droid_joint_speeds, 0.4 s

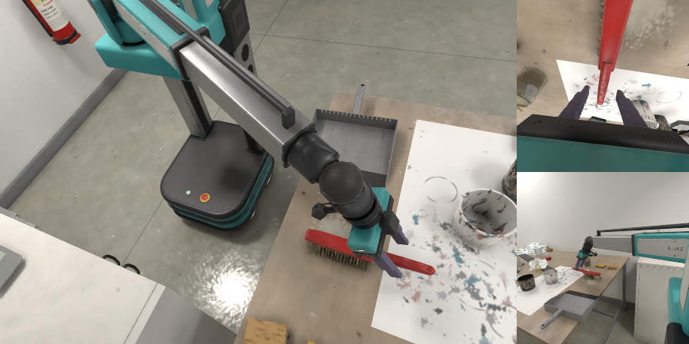R joints -62 85 324 16 -59 -33, 448 874 87, 0 50 -87, -100 0 0, 65. Torso joints 676. Camera 741 797 802, -46 -34 -82, -38 91 -16

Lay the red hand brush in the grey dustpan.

[-0.03, -0.10, 0.058, 0.00, 0.10, 0.00, 0.49, 0.000]
